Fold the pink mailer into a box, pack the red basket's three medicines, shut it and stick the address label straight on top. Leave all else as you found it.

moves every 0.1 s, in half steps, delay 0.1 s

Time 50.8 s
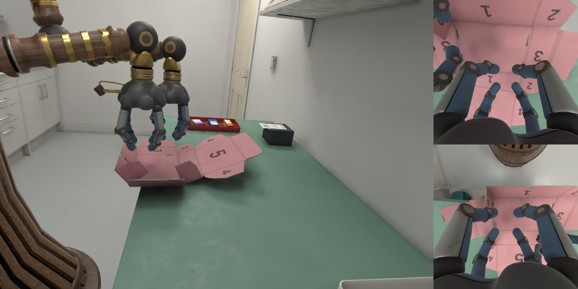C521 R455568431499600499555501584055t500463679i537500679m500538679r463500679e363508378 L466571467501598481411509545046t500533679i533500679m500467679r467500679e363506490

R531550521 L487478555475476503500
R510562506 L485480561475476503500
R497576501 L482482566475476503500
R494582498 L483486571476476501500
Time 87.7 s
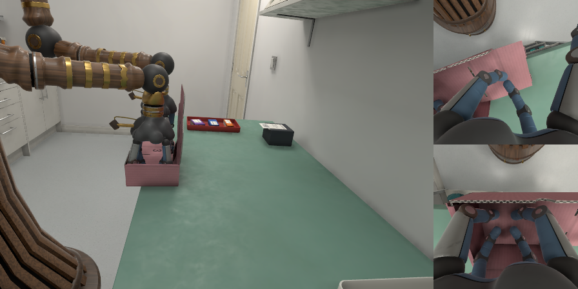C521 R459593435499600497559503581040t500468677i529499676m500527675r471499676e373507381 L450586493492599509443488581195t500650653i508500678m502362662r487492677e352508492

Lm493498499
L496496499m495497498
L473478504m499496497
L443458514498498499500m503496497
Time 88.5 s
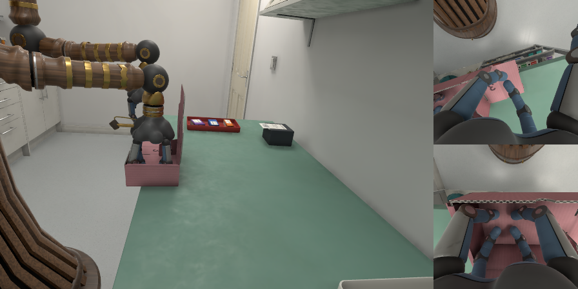C521 R459593435499600497559503581040t500468677i529499676m500527675r471499676e374507381 L434577499493600507442490581195t500650653i508500678m502358659r487492677e335508495

L405498544500496500500e407484517
L405502540499496502500
L422508527501496503500
Rt500498501m500507503 L445520513501496503500
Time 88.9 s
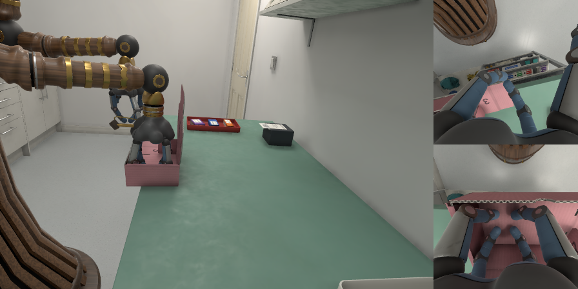C521 R459593435499600497559503581040t500468677i529499676m500527675r471499676e374507381 L413575509494600505439492579195t500650653i508500678m500360661r487492677e314504498

Ri505501502 L470546499503498503500
Rr495500502 L497564492505498504500
L531544497505500504500
L562510501
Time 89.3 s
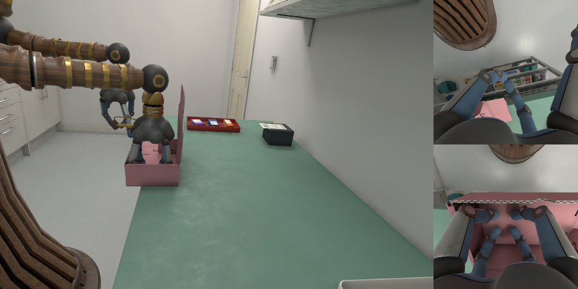C521 R458593435499600497559503581040t500468677i529499676m500527675r471500676e374507381 L405585511492599507437489577195t500650653i508500678m500360661r487492677e309503498

Rt500499501i504501502m500506503r496500502 L575494489502500501500
Ri503501502m500505502r497501501 L574490471504500501500
Rt500500501m500504502r498501501 L558488446507500505500m498498499
Ri502501502 L534488425507498505500m497497498
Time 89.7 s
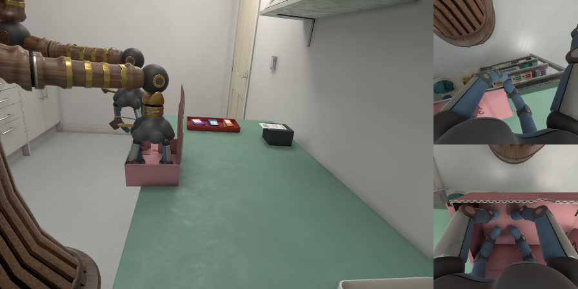C521 R459593435499600497559503581040t500468677i529499676m500527675r471499676e374507381 L420585509490599509438487577195t500650653i508500678m501361661r487492677e324506497

L509490422505500504500m498496497
L490494427505500504500m499496497
L474496440m502496498
Rt500499501i503500502m500505503r497500502 L468496457m505498499
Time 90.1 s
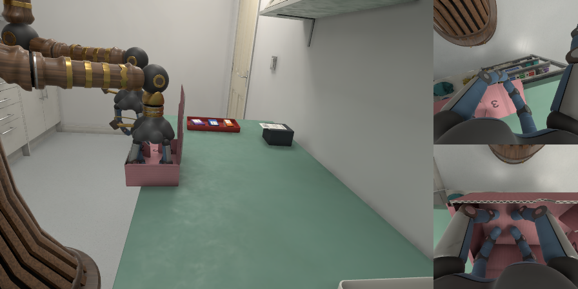C521 R458593435499600497559503581040t500468677i529500676m500527675r471500676e374507381 L423583493486598514438481576195t500650653i508500678m497359660r487492677e330507496

Ri504500502 L487490484496496499500m507500500
Rt500498501r496500502 L509480506493492495500m507504502
Rm500506503 L500464522490484492500
Ri505500502 L476458529487476489500m500504502
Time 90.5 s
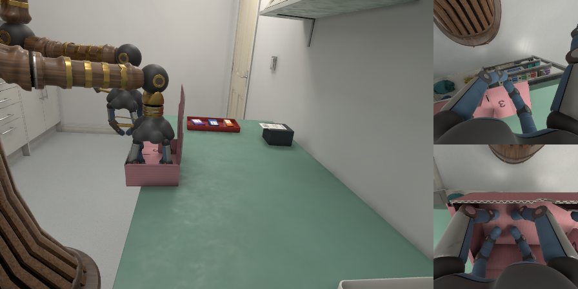C521 R458593435499600497559503581040t500468677i529500676m500527675r471500676e374507381 L420581489488599512435483574195t500650653i508500678m504358660r487492677e327507496

Rm500507503 L456472536488472487500m495504502
Ri504501502m500506503 L441492539490470487500m495500500
Rt500499501 L426512540492468488500m496498499
Rr497501502 L419528535494466489500
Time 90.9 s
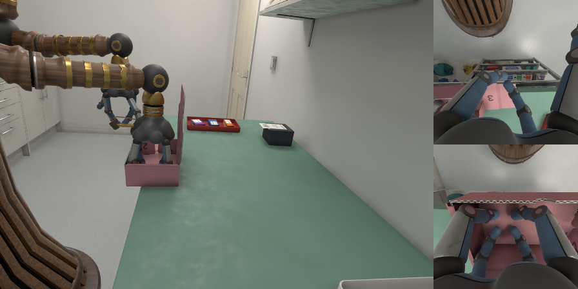C521 R459593435499600497559503581040t500468677i529499676m500527675r471499676e374507381 L412575496496600501420496560195t500650653i508500678m501363662r487492677e311504496

L423538521494468487500
L434550508493472486500
L449570499493478484500
Rr496500502 L462590493495482481500
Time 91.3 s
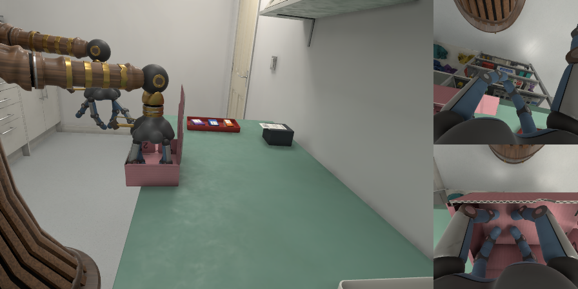C521 R458593435499600497559503581040t500468677i529499676m500527675r471500676e374507381 L396583501506600495408508538195t500650653i508500678m500360661r487492677e290495493

Rt500498501m500506503 L481598488495484481500
Ri505500503 L497598481494488483500
Rm500507503r495500502 L514596475496490483500
L524588473498492484500
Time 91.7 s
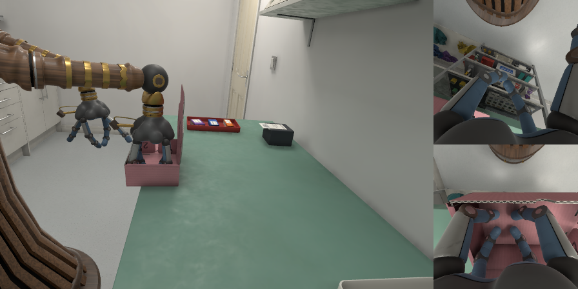C521 R458593435499600497559503581040t500468677i529499676m500527675r471500676e374507381 L391604499521598492406522525195t500650653i508500678m500360661r487492677e284492490

L518552481
L508516490500500496500
L503502497
hold
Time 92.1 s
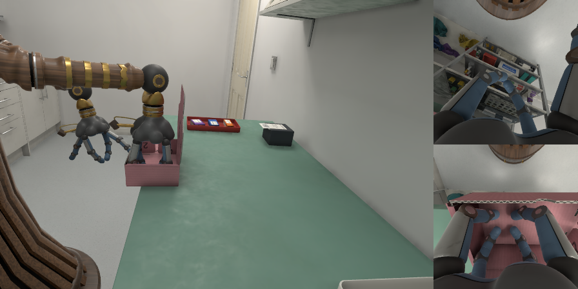C521 R459593435499600497559503581040t500468677i529499676m500527675r471499676e374507381 L394616495529595492407530521195t500650653i508500678m500360661r487492677e287494489

hold
hold
L503500497
hold
hold
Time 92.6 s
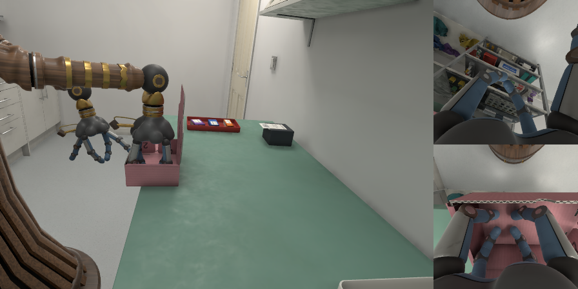C521 R459593435499600497559503581040t500468677i529499676m500527675r471499676e374507381 L394616495529595491407530521195t500650653i508500678m500360661r487492677e287494489

L503500499
hold
hold
L526510493
L552516488
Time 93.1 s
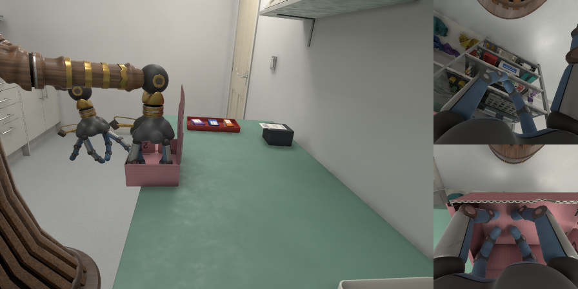C521 R459593435499600497559503581040t500468677i529499676m500527675r471499676e374507381 L395617495529595491407530521195t500650653i508500678m500360661r487492677e288494489

L549504489
L535484494501500503500
Rm500506503 L516458498502500505500
Rt500499501i504501502r496501502 L503434497503500510500
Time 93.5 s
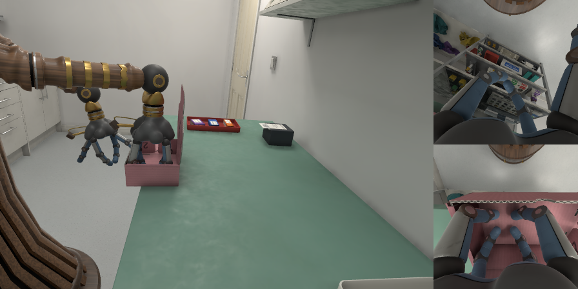C521 R459593435499600497559503581040t500468677i529499676m500527675r471499676e374507381 L404617494528596492407529522195t500650653i508500678m500361661r487492677e295498489

Rr497501502 L500418489503500514500m501498498
L503414477502500516500m501496497
L506422464504498517500m501494496
Rt500498501i505500502r496501501 L508434452505500515500m500493495
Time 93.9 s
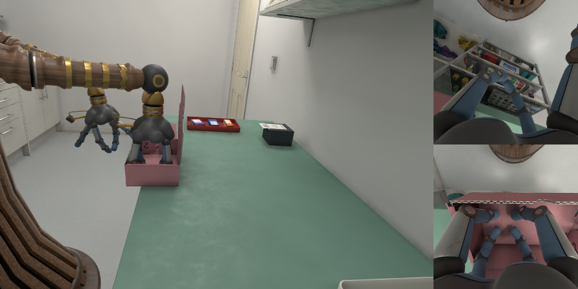C521 R459593435499600497559503581040t500468677i529500676m500527676r471499676e374507381 L403601492518598494404519522195t500650653i508500678m501364664r487492677e293497488

Rr496501502 L511454451502500512500m499493495
L508474458501500509500
L497486490m500497497
Rt500499501i504501502m500505502r497500501 L484490524m502499499
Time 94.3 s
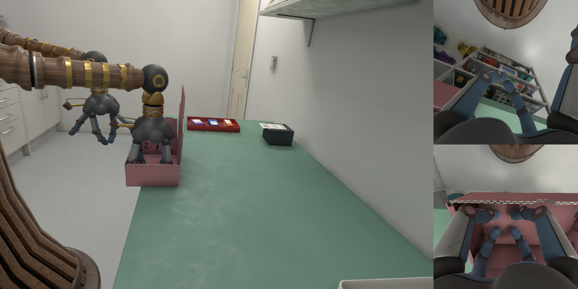C521 R459593435499600497559503581040t500468677i529499676m500527676r470499676e374507381 L404590483509600496403510521195t500650653i508500678m498360661r487492677e297498487

L455488542500506500500m504502501
L438480548497508501500m505503502
Ri503500502m500504502r498500501 L456468547490510503500m505504502
Rt500500501i502500502m500503502r499500501 L490454546483512504500m500501500
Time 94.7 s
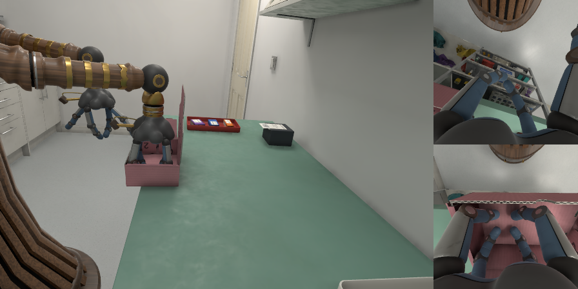C521 R459593435499600497559503581040t500468677i529500676m500528675r470500676e374507381 L396587491508600495403509525195t500650653i508500678m502360661r487492677e289494487

L531442540478514506500m497499499
Ri503500502 L558438534478512506500
Rt500499501m500504502r498500501 L545460518485508505500
Rt500498501i504500502r497500501 L518488503m499498499
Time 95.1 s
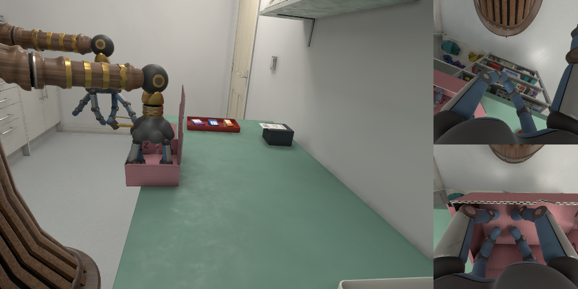C521 R459593435499600497559503581040t500468677i529500676m500528676r470500676e374507381 L399575500504598480406511532195t500650653i508500678m501362662r487492677e296498491

Ri505500502m500505502 L503500497
Rm500506503r496500502
hold
Ri504500502m500505502r497500501
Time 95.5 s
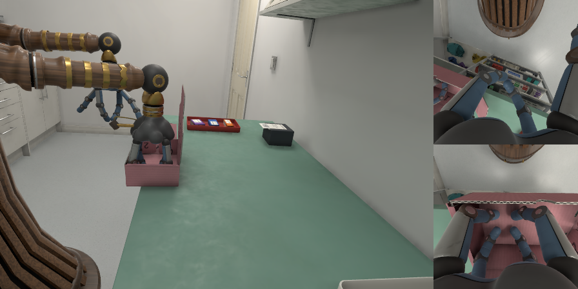C521 R459593435499600497559503581040t500468677i529500676m500528675r470500676e374507381 L401573500503597477406511533195t500650653i508500678m500360661r487492677e299499491

Lt500476518i508500501m500506504r492507500
Lt500468522m500515510r492508501
Rt500499501i503500502m500504502r498500501 Lt500468521i508500501m500518511r492506501
Rt500500501i502500502m500502502r500500501 Lt500465515i508500501m500518510r492502500
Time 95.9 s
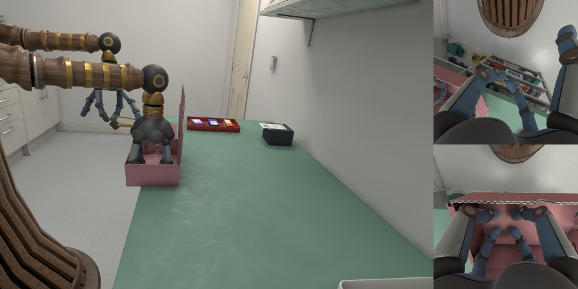C521 R459593435499600496559503581040t500468677i529500676m500528675r470500676e374507381 L401573500503597477406511533195t500625672i514500678m500369666r482499677e299499491

Lt500464511i508500500m500519509r492501500
Lt500463508i508500500m500519508r491500500
Rm500503502r499500501 Lt500463504i508500500m500520507r488500502
Rt500499501i503500502m500504502r498500501 Lt500463500i508500500m500520506r489500502
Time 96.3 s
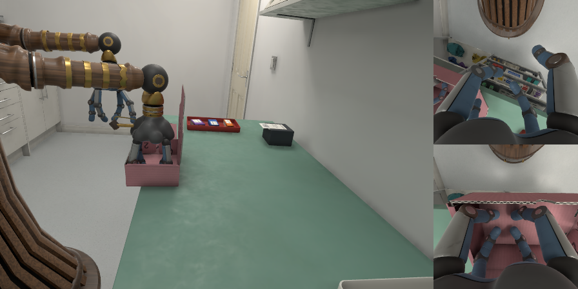C521 R459593435499600497559503581040t500468677i529500676m500528676r470500677e374507381 L401573500503597477406511533171t500582686i522500678m500391677r473500677e299499491

Ri504500502m500505502 Lt500467497i509500500m500520505
Rt500498501r497500501 Lt500476495i510500501m500520504
Ri505500502 Lt500484494i509500501m500520503
Lm500520501
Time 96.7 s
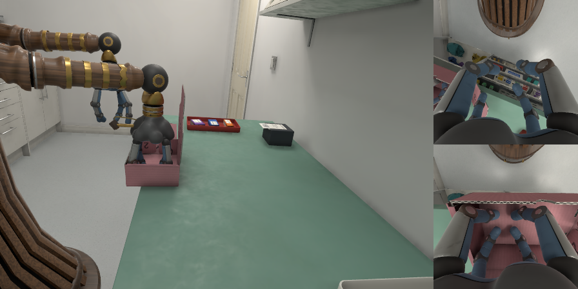C521 R459593435499600497559503581040t500468677i529500676m500528676r470500676e373507381 L401573500503597477406511533108t500543683i533500679m500415684r463500679e299499491

Rm500506503r496500502 Lm500520500
Rr497500502 L519498506494504498500m500520499
Rt500499501i504500502m500505502 L550494520485510494500m500520498
L572492529480514492500m500520497
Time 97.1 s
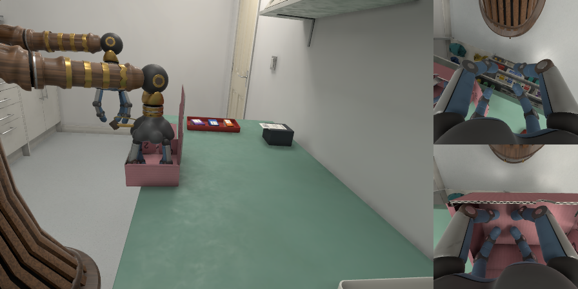C521 R459593435499600497559503581040t500468677i529500676m500528675r470500676e374507381 L404573502504596474407513535078t500537679i537500679m500439684r463500679e300500492

L581494530476516490500m500519496
L584496527476516490500m500515497
L586496521478514491500m500509498
L591498519478512491500
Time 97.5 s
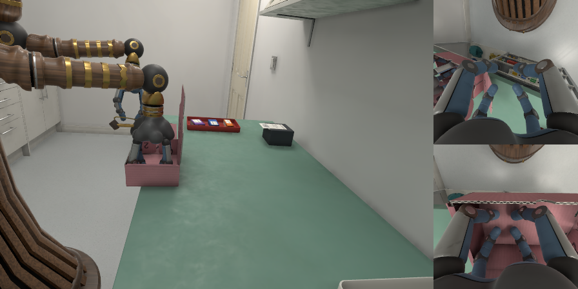C521 R459593435499600497559503581040t500468677i529500676m500528675r470500676e373507381 L422571508506589456413527542057t500537679i537500679m500460680r463500679e321506494

L596500519480512490500
L590502516482510491500
L575508512482510491500
L548528510478506491500
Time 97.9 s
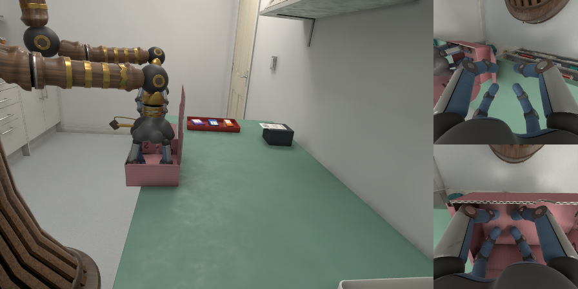C521 R459593435499600497559503581040t500468677i529500676m500528675r470500676e373507381 L443572512508580441420540544055t500537679i537500679m500462679r463500679e347508498

L518560509475502492500
L502570490474500494500
L503550460476498495500
L507524440482498497500
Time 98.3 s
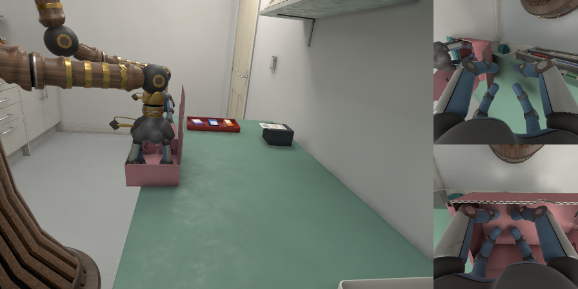C521 R459593435499600497559503581041t500468677i529500676m500528675r470500676e373507381 L447583510510565425423553536055t500537679i537500679m500462679r463500679e362506501

Rm500504502r498500501 L508498430490500498500
Ri503500502 L508480430494500498500
L508472430494500498500m500500499
L509472433494500500500
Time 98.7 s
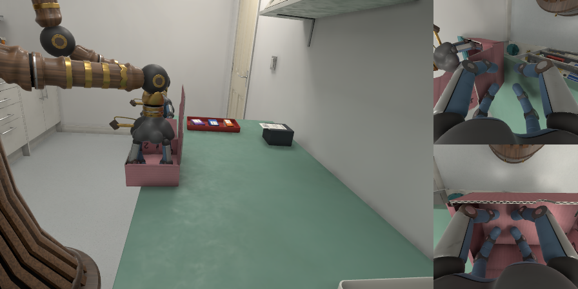C521 R459593435499600497559503581041t500468677i529500676m500528675r470500676e373507381 L449582495511559420424557532054t500537679i537500679m500463679r463500679e359506500

L508476436
L509480439m501498500
L508486443503500499500
L507490451513500501500i501499500m501497501
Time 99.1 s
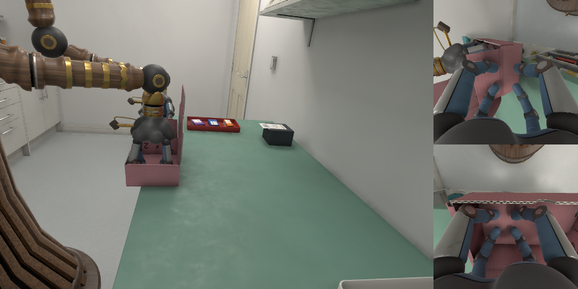C521 R459593435499600497559503581041t500468677i529500676m500528675r470500676e373507381 L451577482511558419424557531054t500537679i536501679m500464678r463500679e354507497

L505494459525500503500i503497501m502495503
Rt500500501m500503502 L503498467530500505500i506496502m502494504
L503502475533500504500i507496502
L502504484535500505500i502500500m502494503
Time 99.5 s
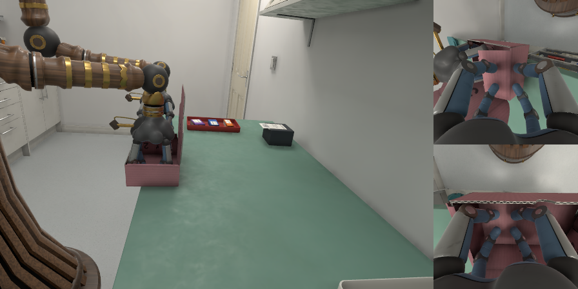C521 R459593435499600497559503581041t500468677i529500676m500528675r470500676e373507381 L452576475509572431423549541055t500537679i539498680m501462679r463500679e348508496

L501504486536500506500i498502499
Rt500499501m500504502 L501506487536500506500m499498501
Ri504500502 L500506489536500506500m497500499
L502508490536500506500m495503497
